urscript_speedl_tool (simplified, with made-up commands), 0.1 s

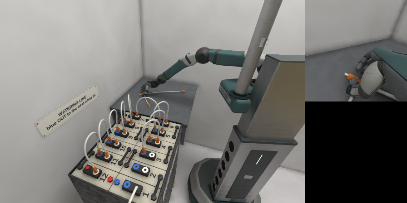R -97 620 1099, -55 81 -21, -35 0 94, 14, tips 17 26 106, 17 68 108, 7 44 75. Base. Camera 1479, 0 54 84, 100 1 0

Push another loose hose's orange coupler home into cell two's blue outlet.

speedl(in_tool([-0.013, 0.005, 0.062, 0.00, 0.00, 0.00]), a=5)
rq_move(218)
set_thumb([0.000, 0.000, 0.000])
set_index([0.000, 0.000, 0.000])
set_middle([0.000, 0.000, 0.000])
set_base([0.000, 0.000, 0.00])
